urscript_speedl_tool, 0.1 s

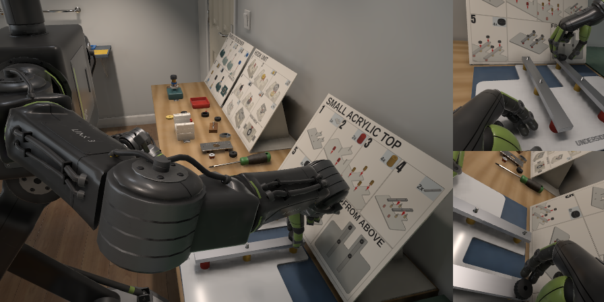R 145 483 539, 2 100 1, 10 -1 99, 32, tips 15 23 124, 24 70 125, 7 70 125, -10 40 66, -21 39 59. L -100 516 659, 17 70 -69, -97 1 -24, 20, tips 15 -29 124, 24 -64 125, 6 -64 125, -10 -40 66, -21 -39 60. Base. Camera 544, 0 47 88, 100 0 0

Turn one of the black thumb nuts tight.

speedl(in_tool([-0.001, 0.000, 0.005, -0.02, 0.01, -1.93]), a=5) # right
rq_move(171) # right
set_thumb([0.000, 0.000, 0.000]) # right
set_index([0.000, 0.000, 0.000]) # right
set_middle([0.000, 0.000, 0.000]) # right
set_ring([0.000, 0.000, 0.000]) # right
set_little([0.000, 0.000, 0.000]) # right
speedl(in_tool([0.000, 0.000, 0.000, 0.00, 0.00, 0.00]), a=5) # left
rq_move(196) # left
set_thumb([0.000, 0.000, 0.000]) # left
set_index([0.000, 0.000, 0.000]) # left
set_middle([0.000, 0.000, 0.000]) # left
set_ring([0.000, 0.000, 0.000]) # left
set_little([0.000, 0.000, 0.000]) # left
set_base([0.000, 0.000, 0.00])
